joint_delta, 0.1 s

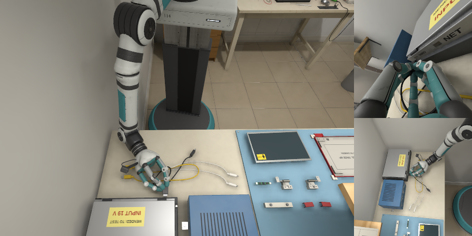R joints 15 95 65 112 73 41, 733 50 853, 66 74 -15, -38 14 -92, 9, tips 0 -12 147, 12 -4 146, 8 9 146, -6 12 147, -15 -6 148. Torso joints 860. Base. Camera 878 130 1525, -55 -11 -82, -20 98 0

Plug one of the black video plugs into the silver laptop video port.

R499504491499499505491t500506497i492503496m495494496r503491496l510504495 B500500500
